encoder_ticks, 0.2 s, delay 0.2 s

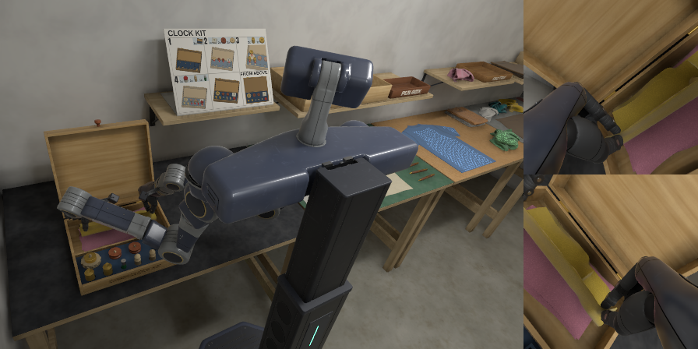R joints -48 45 -12 52 -15 -65 40, 482 243 77, 2 1 -100, 94 35 2, 0, tips 10 34 124, 18 46 124, 6 45 63, -10 42 56, -22 42 51. L joints 20 27 32 83 17 -83 -54, 485 451 78, 3 0 -100, -100 6 -3, 0, tips 14 -33 124, 18 -46 124, 6 -45 63, -10 -43 56, -22 -42 51. Torso joints 616. Base. Camera -476 520 996, 64 -50 -59, -52 -84 15
1503,2559,1917,2640,1872,1303,2507,0,10,34,124,18,46,124,6,45,63,-10,42,56,-22,42,51,2276,2359,2412,2991,2243,1100,1431,0,14,-33,124,18,-46,124,6,-45,63,-10,-43,56,-22,-42,51,616,0,0,2048

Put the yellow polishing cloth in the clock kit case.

1488,2530,1914,2647,1870,1306,2525,0,17,46,121,20,36,119,6,45,63,-11,42,56,-21,42,51,2284,2322,2419,2997,2252,1105,1412,0,16,-44,121,19,-36,120,6,-45,63,-10,-43,56,-21,-42,51,616,0,0,2048
